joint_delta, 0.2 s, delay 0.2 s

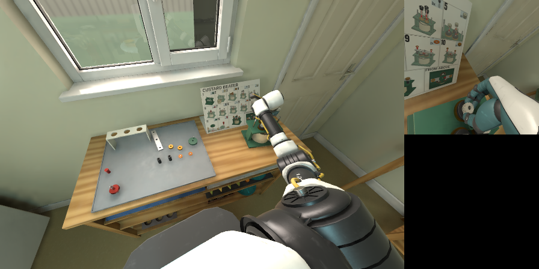R joints 23 45 73 12 -76 52, 465 -644 996, 1 -1 -100, 44 -90 2, 12, tips 15 31 124, 24 59 125, 6 57 125, -10 43 56, -22 41 51. Torso joints 441. Base. Head -25 48. Camera 62 -38 1542, 61 -28 -74, -42 -91 0

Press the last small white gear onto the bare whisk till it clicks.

R500499499500501500488t502518495i498491497m499492496r500499500l500500500 B500500500
